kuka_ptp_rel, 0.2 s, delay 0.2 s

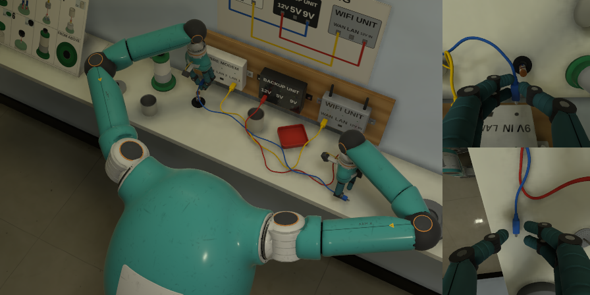R joints 93 94 -58 128 96 -90 63, 411 -299 49, 2 -7 -100, 100 -7 2, 21, tips 0 -19 146, 12 19 147, -12 18 147. L joints 106 77 -60 99 98 -97 -46, 535 261 110, 4 -3 -100, 9 100 -2, 5, tips 0 11 145, 12 -11 146, -12 -12 147. Torso joints 368. Base. Camera -583 -409 1567, 51 27 -81, 47 -88 0

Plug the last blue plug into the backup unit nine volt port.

R: PTP_REL {A1 -1.17, A2 -0.63, A3 -0.63, A4 0.05, A5 -1.59, A6 1.05, A7 0.64}
R: GRIP(21.0)
L: GRIP(0.0)
